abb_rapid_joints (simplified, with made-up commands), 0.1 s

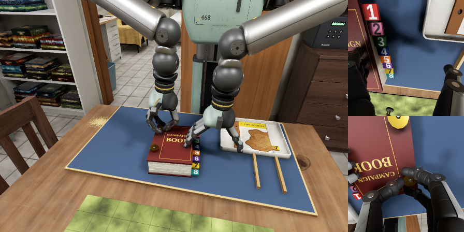R joints 101 31 -119 114 -69 -2 -96, 449 -168 87, 0 -8 -100, -4 -100 8, 19, tips 0 -12 141, 23 2 140, 0 25 147, -23 2 140. L joints 95 12 -114 94 -63 3 81, 496 9 72, 0 -7 -100, 3 100 -7, 126, tips 0 85 139, 23 -83 141, 0 -83 141, -23 -83 141. Torso joints 721. Base. Camera 1013 -25 506, -83 -15 -54, -17 99 -1
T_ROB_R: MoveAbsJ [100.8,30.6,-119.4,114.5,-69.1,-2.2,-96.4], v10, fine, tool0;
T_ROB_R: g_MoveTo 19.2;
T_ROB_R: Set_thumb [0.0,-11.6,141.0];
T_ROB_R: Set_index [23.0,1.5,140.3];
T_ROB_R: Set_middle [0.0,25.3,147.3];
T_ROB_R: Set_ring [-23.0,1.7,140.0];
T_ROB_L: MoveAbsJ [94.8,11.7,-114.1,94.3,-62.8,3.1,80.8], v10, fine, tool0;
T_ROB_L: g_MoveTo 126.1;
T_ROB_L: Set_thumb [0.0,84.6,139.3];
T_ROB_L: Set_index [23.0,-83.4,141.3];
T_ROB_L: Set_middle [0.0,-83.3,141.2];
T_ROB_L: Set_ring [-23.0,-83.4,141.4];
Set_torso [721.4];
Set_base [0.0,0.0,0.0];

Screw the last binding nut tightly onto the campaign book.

T_ROB_R: MoveAbsJ [98.6,31.8,-116.6,112.1,-71.5,-0.2,-74.3], v150, fine, tool0;
T_ROB_R: g_MoveTo 4.6;
T_ROB_R: Set_thumb [0.0,11.5,129.0];
T_ROB_R: Set_index [23.0,0.5,140.3];
T_ROB_R: Set_middle [0.0,-4.8,136.4];
T_ROB_R: Set_ring [-23.0,0.7,140.0];
T_ROB_L: MoveAbsJ [94.4,8.3,-115.5,91.8,-65.2,3.4,81.6], v150, fine, tool0;
T_ROB_L: Set_thumb [0.0,84.1,140.2];
T_ROB_L: Set_index [23.0,-73.0,145.7];
T_ROB_L: Set_middle [0.0,-75.2,144.4];
T_ROB_L: Set_ring [-23.0,-77.1,145.1];
